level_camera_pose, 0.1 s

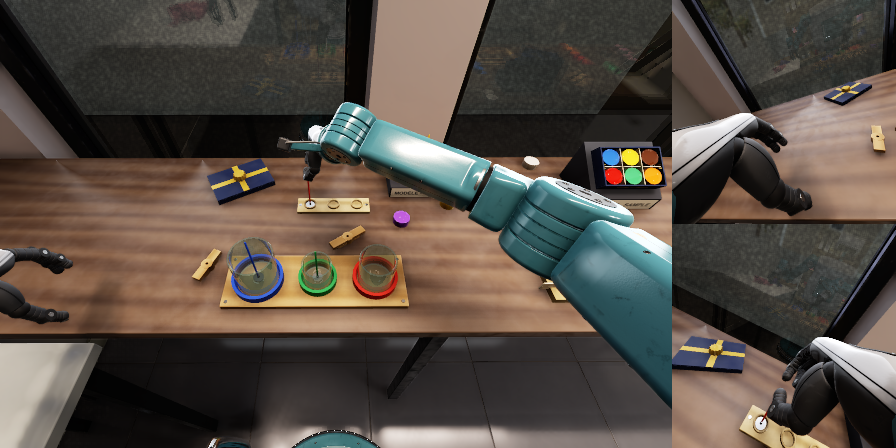R -61 430 496, -35 93 8, 2 -8 100, 6, tips 18 32 107, 18 62 108, 6 43 74. L -426 429 218, 26 94 24, 41 11 -90, 73, tips 15 -3 124, 21 -91 126, 4 -91 125. Base. Head 0 51. Camera 1393, 0 78 63, 100 0 0
R485607374465593508502492600006t500500500i500500500m500500500 L393607305526594524541511410073t500500500i500500500m500500500 B500500500 E500500

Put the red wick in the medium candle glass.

R485612374465593508501492600006 L394607305526594524541511410074i500501499
